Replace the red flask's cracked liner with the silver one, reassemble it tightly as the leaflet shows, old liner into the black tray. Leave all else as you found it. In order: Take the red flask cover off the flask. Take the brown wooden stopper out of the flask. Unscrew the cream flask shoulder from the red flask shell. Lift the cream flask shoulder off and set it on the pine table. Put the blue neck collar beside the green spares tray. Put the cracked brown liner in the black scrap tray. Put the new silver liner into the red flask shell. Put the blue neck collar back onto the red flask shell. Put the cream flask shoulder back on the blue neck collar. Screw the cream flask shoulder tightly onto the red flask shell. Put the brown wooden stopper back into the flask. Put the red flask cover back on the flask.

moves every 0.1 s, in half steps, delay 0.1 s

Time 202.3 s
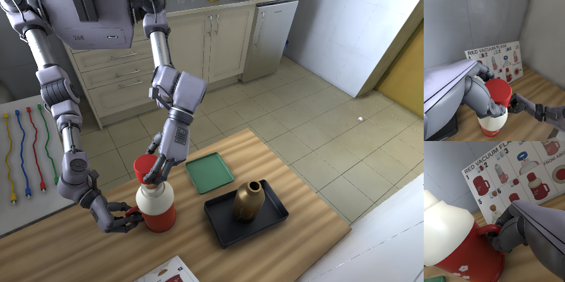C548 R455674321589542516517500402000t514536623i520546624m505548625r488542559l472539554e377629408 L469623334441579483472499596059t514488624i524414625m505415625r488458556l472461552e466635427

L500502494499498498500
hold
Rr500500501 L500502500
Rt502502501i500502501l500499501 L503502501498498501500t505471494r500499499l500499499
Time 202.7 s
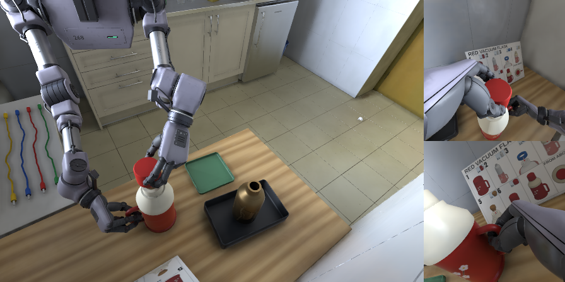C548 R455674321589542516518500402000t514536623i520546624m505548625r488541560l473539554e377629408 L469623332441579483471500596059t514488624i524414625m505415625r488458556l472461552e466633425

hold
Rt502506499i500500499m500498498 L500500500500500500500
Rt503515495i499493497m500494496 L500508500t504460489i498523497m500521495
Rt503517493i499491495m500493495r500501497l500501498 L502522499t503457487i498524497m500522495
